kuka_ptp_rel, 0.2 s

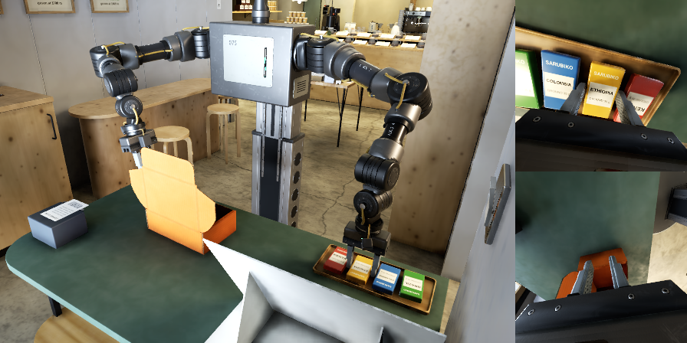R joints 82 29 -94 98 -70 -2 68, 516 -142 160, -1 24 -97, -100 1 1, 30. L joints 74 65 -115 77 -50 2 -74, 427 584 21, 0 0 -100, 4 -100 0, 56. Torso joints 793. Base. Camera 1262 775 672, -77 -49 -42, -55 84 2

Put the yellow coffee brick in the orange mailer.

R: PTP_REL {A1 0.01, A2 0.04, A3 0.02, A4 0.14, A5 -0.02, A6 -0.05, A7 0.09}
L: PTP_REL {A1 0.06, A2 0.05, A3 0.00, A4 -0.08, A5 -0.07, A6 0.10, A7 -0.11}
L: GRIP(39.7)
